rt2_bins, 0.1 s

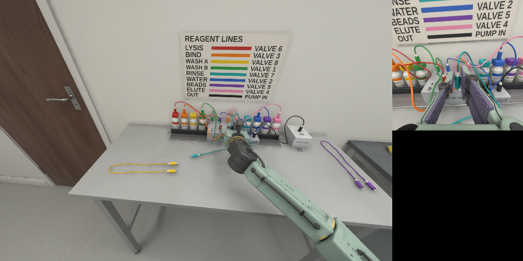R 818 -100 988, 99 1 -15, 0 -100 -6, 13. Base. Head 6 36. Camera 243 9 1364, 81 8 -58, 10 -100 0

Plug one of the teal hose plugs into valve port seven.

0 137 128 126 125 124 127 255 128 128 128 128 128
